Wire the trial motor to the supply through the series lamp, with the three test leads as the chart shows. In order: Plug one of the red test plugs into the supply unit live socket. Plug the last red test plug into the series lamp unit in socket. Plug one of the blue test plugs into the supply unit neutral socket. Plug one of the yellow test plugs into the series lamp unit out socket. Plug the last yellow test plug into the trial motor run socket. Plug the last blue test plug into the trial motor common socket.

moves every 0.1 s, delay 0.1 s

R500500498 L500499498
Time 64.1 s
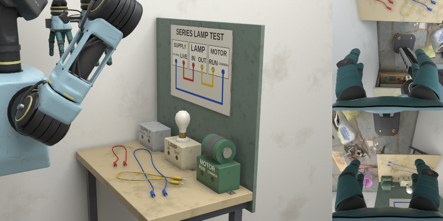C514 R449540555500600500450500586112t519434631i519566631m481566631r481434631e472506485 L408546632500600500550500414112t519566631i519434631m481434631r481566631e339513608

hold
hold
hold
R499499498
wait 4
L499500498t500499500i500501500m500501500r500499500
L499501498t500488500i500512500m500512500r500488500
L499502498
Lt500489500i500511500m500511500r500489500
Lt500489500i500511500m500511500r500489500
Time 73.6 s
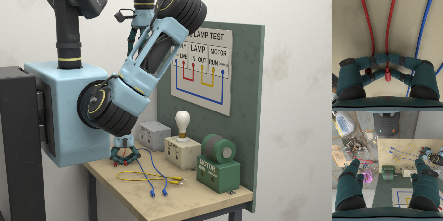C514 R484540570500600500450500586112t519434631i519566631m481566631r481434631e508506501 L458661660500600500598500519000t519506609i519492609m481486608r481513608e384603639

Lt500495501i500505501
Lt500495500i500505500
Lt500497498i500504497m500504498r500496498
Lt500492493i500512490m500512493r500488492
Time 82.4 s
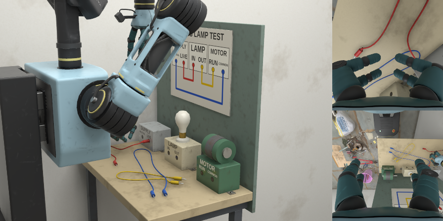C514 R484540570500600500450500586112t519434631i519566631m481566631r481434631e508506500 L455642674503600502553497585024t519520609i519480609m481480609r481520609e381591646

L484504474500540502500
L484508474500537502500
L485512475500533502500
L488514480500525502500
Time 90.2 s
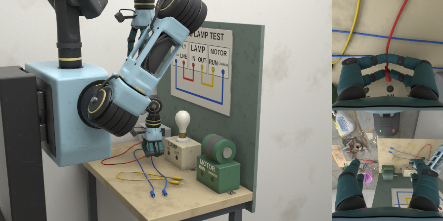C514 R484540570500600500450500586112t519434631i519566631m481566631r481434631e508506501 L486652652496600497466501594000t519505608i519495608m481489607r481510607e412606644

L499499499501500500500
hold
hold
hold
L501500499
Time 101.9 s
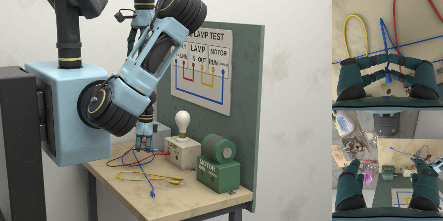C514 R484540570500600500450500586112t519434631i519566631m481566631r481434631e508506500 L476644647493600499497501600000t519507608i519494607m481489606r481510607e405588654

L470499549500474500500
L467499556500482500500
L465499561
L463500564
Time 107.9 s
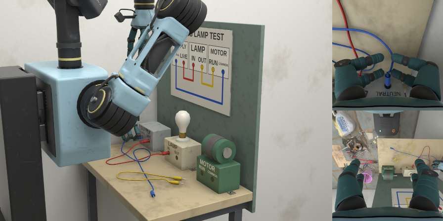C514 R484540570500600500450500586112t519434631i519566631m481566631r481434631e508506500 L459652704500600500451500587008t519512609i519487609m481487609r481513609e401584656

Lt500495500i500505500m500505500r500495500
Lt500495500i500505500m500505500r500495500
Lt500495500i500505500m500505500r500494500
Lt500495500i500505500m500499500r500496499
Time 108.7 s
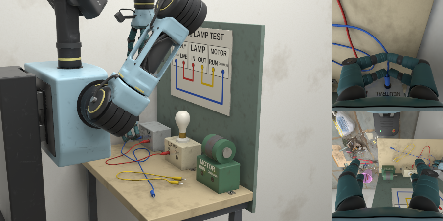C514 R484540570500600500450500586112t519434631i519566631m481566631r481434631e508506500 L459652704500600500451500587000t519504612i519493612m481491609r481509610e401584656

L502497499i500507494
L503496500t500495496
L505496501
L506498502
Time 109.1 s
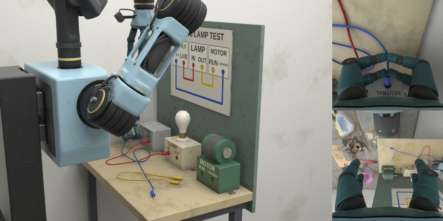C514 R484540570500600500450500586112t519434631i519566631m481566631r481434631e508506500 L459651704500600500451500587000t519504611i519493611m481492609r481508610e402584656

L508499503
L509499503r500494496
L510499504t500495496i500507494m500505496
L511499504i500508494m500506496r500494496
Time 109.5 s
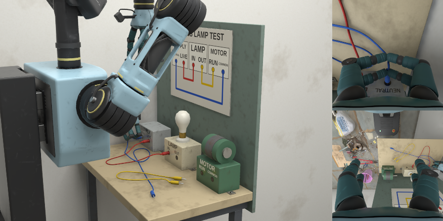C514 R484540570500600500450500586112t519434631i519566631m481566631r481434631e508506500 L461651705500600500451500587000t519504611i519493611m481492609r481507609e404584656

L510499503t500494495i500509493m500507495r500493495
Lr500492494
L503499499i500510493
L501499498t500493494i500510492m500508494r500491493
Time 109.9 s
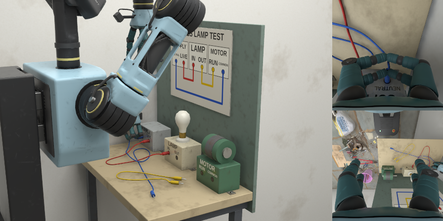C514 R484540570500600500450500586112t519434631i519566631m481566631r481434631e508506500 L462651706500600500451500587000t519504610i519493610m481492609r481507609e406585656

L499499497i500511492m500509493
L499499496i500511491r500490492
L499499496t500492494i500512491m500510493r500489492
Li500512490m500511492r500489491
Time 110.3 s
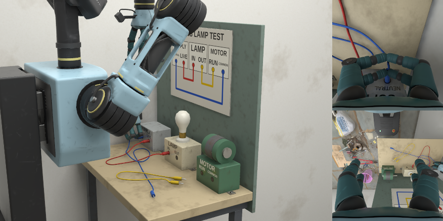C514 R484540571500600500450500586112t519434631i519566631m481566631r481434631e508506500 L462651706500600500451500587000t519504610i519493610m481493609r481507609e405584656

Lt500492493i500513489m500511491r500488490
Lt500491493
Lt500491492i500514488m500512490r500487489
Lm500513489
Lt500493493i500512490m500511491r500489490
L500499498t500502497i500502495m500502496r500498495
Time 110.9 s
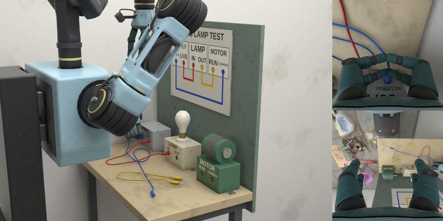C514 R484540570500600500450500586112t519434631i519566631m481566631r481434631e508506500 L462651706500600500451500587000t519504609i519494610m481493609r481507610e405584656

Lt500513499i500491498m500491499r500509498
Lt500516500i500486500m500487500r500513500
L497495496t500514501m500487501r500514501
L490489491t500508501m500492501r500508501
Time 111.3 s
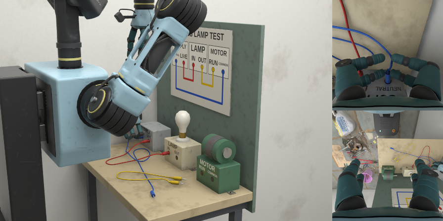C514 R484540570500600500450500586112t519434631i519566631m481566631r481434631e508506500 L462651706500600500451500587019t519518609i519483609m481483609r481517609e405584656

L485482479t500502500
L486477462500502500500m500499500
L494478447500505500500
L506484437499510500500
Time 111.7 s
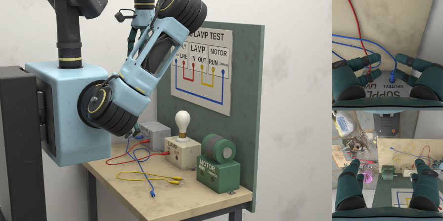C514 R484540570500600500450500586112t519434631i519566631m481566631r481434631e508506500 L458644696500600501453499588024t519521609i519480609m481480609r481520609e393578656

L516491434498514500500
L522496435498517500500
L524499437498518500500
L524499438499520500500
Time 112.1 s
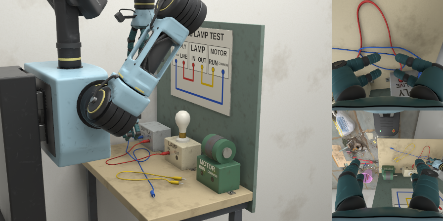C514 R484540570500600500450500586112t519434631i519566631m481566631r481434631e508506500 L464642674500600501469499595024t519521609i519480609m481480609r481520609e391576655

L524499438499521500500
L525499438499521500500
L526499439499521500500
L526499440499521500500
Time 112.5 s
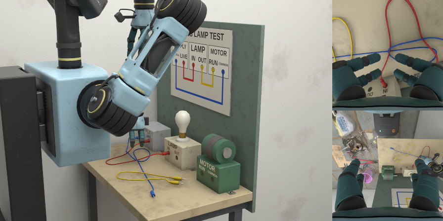C514 R484540570500600500450500586112t519434631i519566631m481566631r481434631e508506500 L473642653500600501494499600024t519521609i519480609m481480609r481520609e397583655

L526500439499521500500
L527499439500519500500
L530501439500518500500
L535503441500516500500e550524487
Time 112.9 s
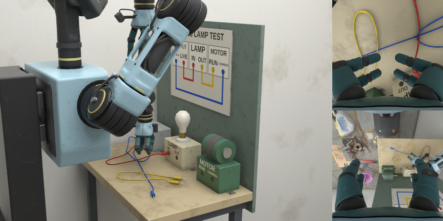C514 R484540570500600500450500586112t519434631i519566631m481566631r481434631e508506501 L482642632500600500518500598024t519521609i519480609m481480609r481520609e409592653

L541508449500512500500
L548513463
L546516478500503499500
L538515492
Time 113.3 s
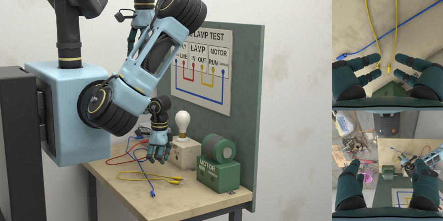C514 R484540570500600500450500586112t519434631i519566631m481566631r481434631e508506501 L498646618499600500528500596024t519521609i519480609m481480609r481520609e428599646

L525511500
L512506502
hold
hold
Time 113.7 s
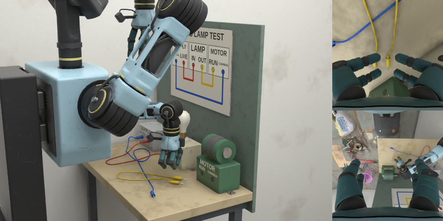C514 R484540570500600500450500586112t519434631i519566631m481566631r481434631e508506500 L504649618500600500529500596024t519521609i519480609m481480609r481520609e433600644

hold
hold
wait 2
L499499500
L499500501
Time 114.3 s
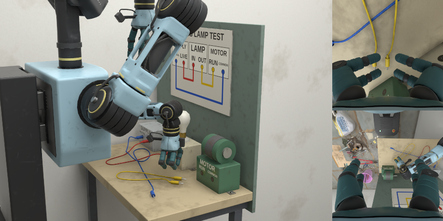C514 R484540570500600500450500586112t519434631i519566631m481566631r481434631e508506500 L504649618500600500529500596024t519521609i519480609m481480609r481520609e432600644

hold
L500500500
L500499499
hold
hold
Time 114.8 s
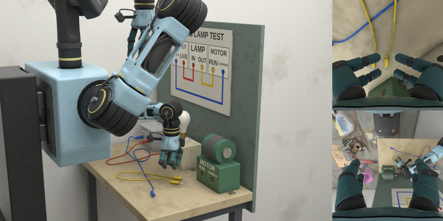C514 R484540570500600500450500586112t519434631i519566631m481566631r481434631e508506500 L504649618500600500529500596024t519521609i519480609m481480609r481520609e432600644

L499509499500502500500
L500519500500504500500
L500526500500505500500
L500526500500504500500
L499522499
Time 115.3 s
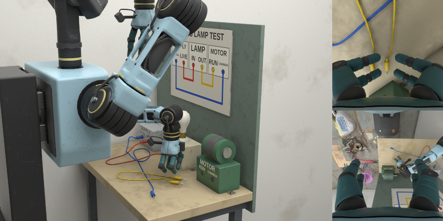C514 R484540570500600500450500586112t519434631i519566631m481566631r481434631e508506500 L504656619500600500533500595024t519521609i519480609m481480609r481520609e432601643

L499517499
L499511499
hold
Lt500495500i500505500m500505500r500495500
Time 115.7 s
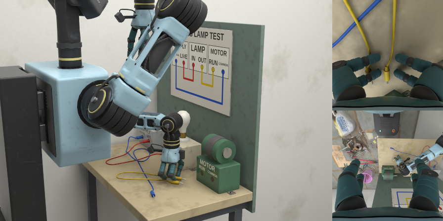C514 R484540570500600500450500586112t519434631i519566631m481566631r481434631e508506500 L504661619500600500534500594024t519520609i519480609m481480608r481520609e432602642

Lm500504501
Lm500504501
Lt500496501i500504501m500504501r500496501
Lt500496501i500504501m500504501r500496501
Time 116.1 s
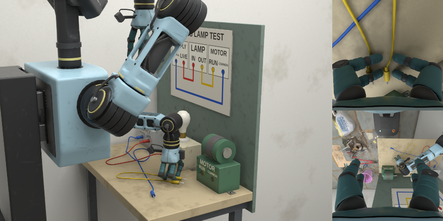C514 R484540570500600500450500586112t519434631i519566631m481566631r481434631e508506501 L504661619500600500534500594015t519516608i519485608m481485608r481516608e432602642

Lt500496501i500504501m500504501r500496501
Lt500496501i500504501m500502501r500496501
Lt500495500i500505500m500499500r500501500
Lt500495500i500505500
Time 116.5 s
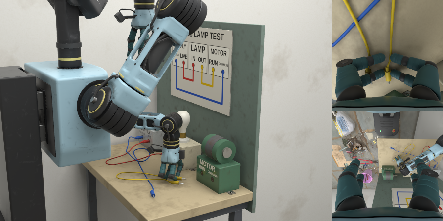C514 R484540570500600500450500586112t519434631i519566631m481566631r481434631e508506501 L504661619500600500534500594005t519511609i519489609m481487609r481513609e432602642

Lt500495500i500505500m500499500
Lt500496501i500504501
Lt500496501i500504501
Lt500495500i500505500
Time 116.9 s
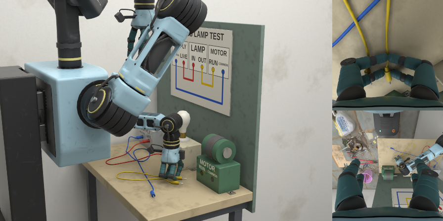C514 R484540570500600500450500586112t519434631i519566631m481566631r481434631e508506501 L504661619500600500534500594000t519506609i519493609m481486609r481514609e432602642

Lt500495500
Lt500497497i500504497m500504498r500496498
Lt500492493i500512490m500512492r500488492
Lt500488488i500518482m500518485r500482486
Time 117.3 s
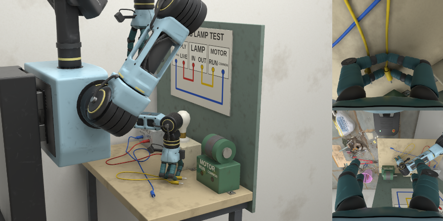C514 R484540570500600500450500586112t519434631i519566631m481566631r481434631e508506501 L504661619499600500534500594000t519505610i519493610m481487609r481513608e432602642

Lt500487488i500520481m500518484r500482485
L499501499m500517485
L499498499i500519482
L499493499
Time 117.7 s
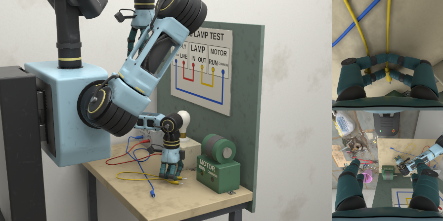C514 R484540570500600500450500586112t519434631i519566631m481566631r481434631e508506501 L504661619500600500534500594000t519505609i519494609m481489607r481511607e432602642

L500486499
L500480499
L499478499
L499479499
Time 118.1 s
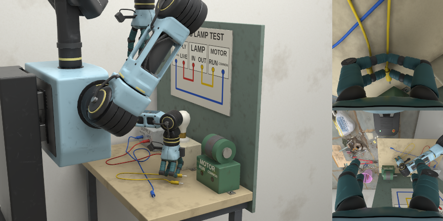C514 R484540570500600500450500586112t519434631i519566631m481566631r481434631e508506500 L504658619500600500534500594000t519505609i519494609m481489607r481511607e432602643

L499486499
L500493499
hold
hold
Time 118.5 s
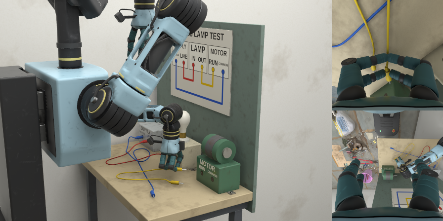C514 R484540570500600500450500586112t519434631i519566631m481566631r481434631e508506500 L504652619500600500534500594000t519505609i519494609m481489607r481511607e432600644

hold
hold
L490493500
L481487501500499500500
L471481505500491500500
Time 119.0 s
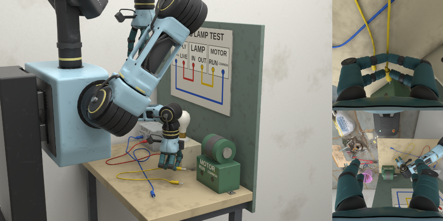C514 R484540570500600500450500586112t519434631i519566631m481566631r481434631e508506500 L502650619500600500534500594000t519505609i519494609m481489607r481511607e430599645

L467480509500481500500
L471485516500471500500
L479492522500464500500
L488501526500462500500
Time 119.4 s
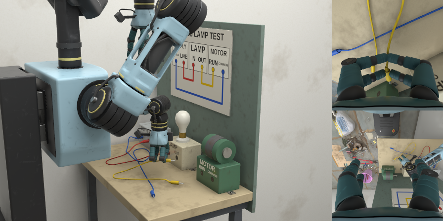C514 R484540570500600500450500586112t519434631i519566631m481566631r481434631e508506500 L492645624501600500505500600000t519505609i519494609m481489607r481511607e420597649

L494509528500464500500
L498516528500473499500
L501519526501483500500
L505515521
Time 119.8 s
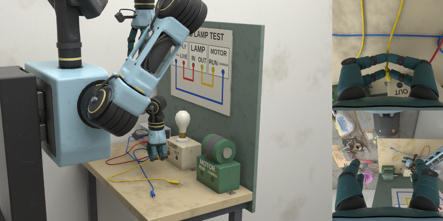C514 R484540570500600500450500586112t519434631i519566631m481566631r481434631e508506500 L491650634501600500470500595000t519505609i519494609m481489607r481511607e416598649

L508509515
L507504508500499499500
hold
hold
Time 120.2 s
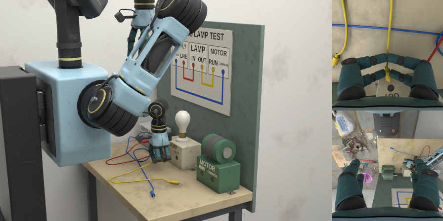C514 R484540570500600500450500586112t519434631i519566631m481566631r481434631e508506500 L493652638501600500467500595000t519505609i519494609m481489607r481511607e417598649

hold
hold
L499499499
hold
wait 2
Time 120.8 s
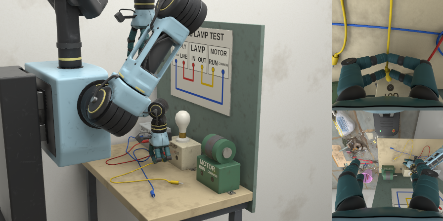C514 R484540570500600500450500586112t519434631i519566631m481566631r481434631e508506500 L493652638501600500467500595000t519505609i519494609m481489607r481511607e417598649

hold
L502499499
L504499500501501500500
L507499501
L507499502
L507500503
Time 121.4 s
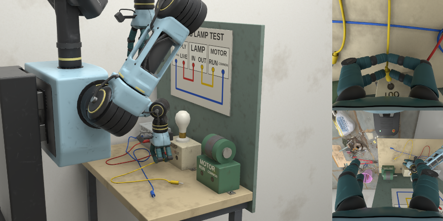C514 R484540570500600500450500586112t519434631i519566631m481566631r481434631e508506500 L495652639501600501468499595000t519505609i519494609m481489607r481511607e419598649

L505500503
L505499502
L505499502
L507499502
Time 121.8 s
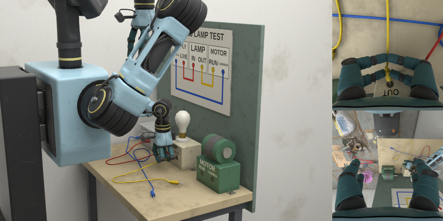C514 R484540570500600500450500586112t519434631i519566631m481566631r481434631e508506500 L497652640501600501468499595000t519505609i519494609m481489607r481511607e421598648

L508499503
L509499504
L510499505
L511500505
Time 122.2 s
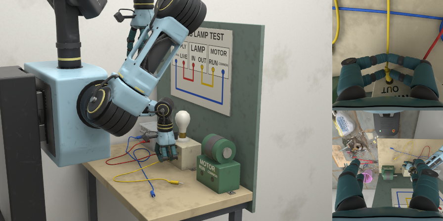C514 R484540570500600500450500586112t519434631i519566631m481566631r481434631e508506501 L499652641501600501468499595000t519505609i519494609m481489607r481511607e422598648

L511499506
L510499505
hold
L503499501
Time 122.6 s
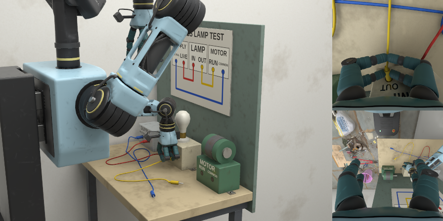C514 R483540570500600500450500586112t519434631i519566631m481566631r481434631e508506501 L501652642501600501468499595000t519505609i519494609m481489607r481511607e425598647

L500500499
L498500498
L497499498
hold
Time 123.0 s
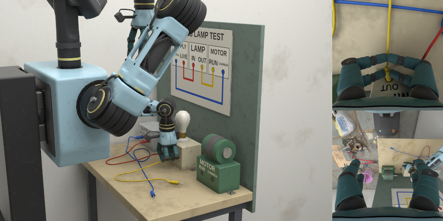C514 R485540570500600500450500586112t519434631i519566631m481566631r481434631e508506501 L501652642502600501468499595000t519505609i519494609m481489607r481511607e424598648

L498499498
hold
hold
hold
L500499499m500516486r500484486
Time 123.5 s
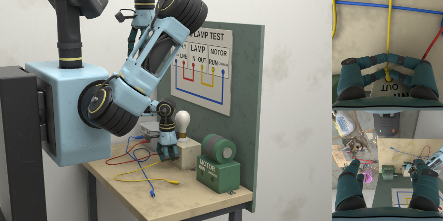C514 R484540570500600500450500586112t519434631i519566631m481566631r481434631e508506500 L501652642501600501468499595000t519505609i519494609m481489607r481511607e424598648

Lt500493493i500512488m500511491r500489491
L500499499t500505498i500498497m500500498r500500498
L500498499t500511500i500487500m500492502r500508502
L498490497t500513501i500485501m500491502r500510502
L496481492t500511502i500488502m500491502r500510502
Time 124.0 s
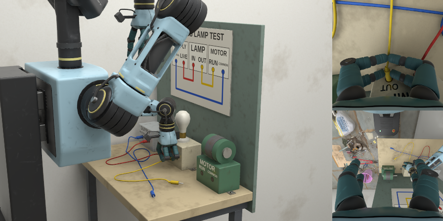C514 R484540570500600500450500586112t519434631i519566631m481566631r481434631e508506500 L501652642501600501468499595007t519512608i519489608m481486608r481514608e424598648

L496475480500504500500m500495501r500505501
L497474468500509500500m500498500r500501500
L499480458500516501500
L501488454500523501500m500501500
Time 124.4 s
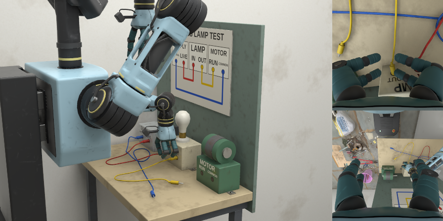C514 R484540570500600500450500586112t519434631i519566631m481566631r481434631e508506500 L500644635502600501474499597024t519520609i519480609m481479609r481521609e424597648

L502496453499528502500
L502502454499529501500
L502508458499527501500
L502513462499524501500
